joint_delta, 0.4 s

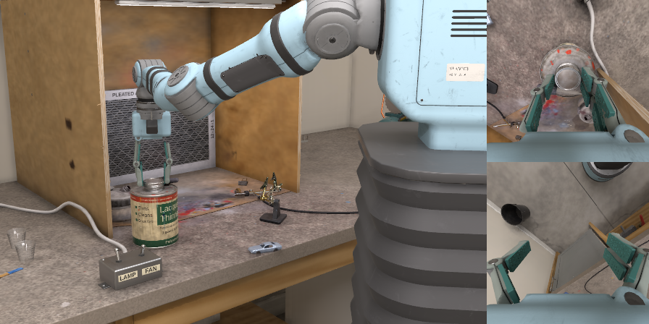R joints 68 21 46 9 -115 -16, 521 -387 1126, 0 0 -100, 0 100 0, 120. L joints 32 56 53 45 -98 -14, 348 592 1017, 0 0 -100, -28 96 0, 46. Torso joints 488. Camera -885 245 1353, 97 11 -23, 11 -99 0

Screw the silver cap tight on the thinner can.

R500500500500500500501 L501500497502500091490
